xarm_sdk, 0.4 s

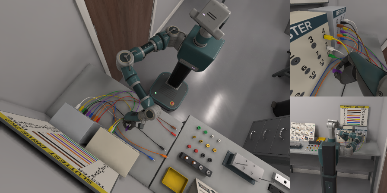R 658 -88 80, 56 12 -82, 8 -99 -9, 0, tips 15 37 124, 16 58 125, 7 45 63, -10 43 56, -22 42 50. Base. Camera 704 -1 1003, -28 -11 -95, -55 84 6
arm.set_servo_cartesian([658.5, -87.5, 80.4, -174.1, -34.2, 1.4])
arm.set_gripper_position(0)
arm.move_thumb(15.0, 37.0, 123.6)
arm.move_index(15.8, 57.9, 125.1)
arm.move_middle(6.8, 45.0, 63.1)
arm.move_ring(-10.0, 43.3, 55.6)
arm.move_little(-22.0, 42.0, 50.5)
base.move(0.0, 0.0, 0.0)

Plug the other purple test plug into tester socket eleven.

arm.set_servo_cartesian([688.9, -98.2, 67.7, -174.6, -33.8, -4.4])
arm.set_gripper_position(5)
arm.move_thumb(18.0, 64.0, 111.6)
arm.move_index(20.8, 31.9, 112.1)
arm.move_middle(6.7, 44.5, 63.1)
arm.move_ring(-10.3, 42.7, 55.8)
arm.move_little(-21.6, 42.0, 50.4)
